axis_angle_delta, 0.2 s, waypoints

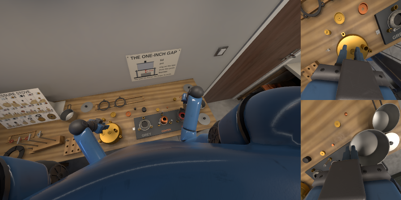R 400 -362 165, 22 -10 -97, -41 -91 0, 5. L 346 254 158, 24 -20 -95, -64 -77 0, 27. Base. Camera 95 -15 859, 48 -11 -87, -22 -98 0

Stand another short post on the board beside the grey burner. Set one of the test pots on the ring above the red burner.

right position: 0.1 0.1 0.1; rotation: -0.19 -0.87 0.46 0.2; gripper: 0.0
left position: 0.7 11.9 -0.9; rotation: 0.78 0.15 0.61 0.6
base: 0.0 0.0 0.0
